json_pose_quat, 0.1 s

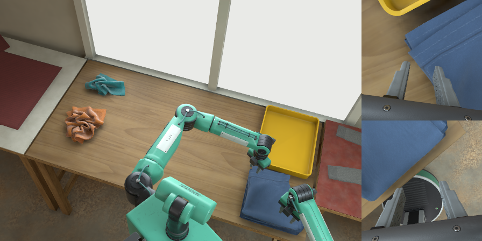R 530 -186 189, -1 0 -100, -1 -100 0, 50. L 645 84 108, 0 0 -100, -9 -100 0, 34. Base. Camera -290 -355 1780, 41 43 -81, 75 -66 3
{"right": {"position": [0.530, -0.186, 0.189], "rotation": [0.001, -1.000, 0.005, 0.004], "gripper": 0.050}, "left": {"position": [0.645, 0.084, 0.108], "rotation": [0.001, 0.999, -0.045, -0.001], "gripper": 0.034}, "base": [0.000, 0.000, 0.000]}

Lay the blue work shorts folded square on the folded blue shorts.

{"right": {"position": [0.530, -0.186, 0.190]}, "left": {"position": [0.635, 0.097, 0.131], "rotation": [0.001, 0.999, -0.038, -0.002], "gripper": 0.037}}
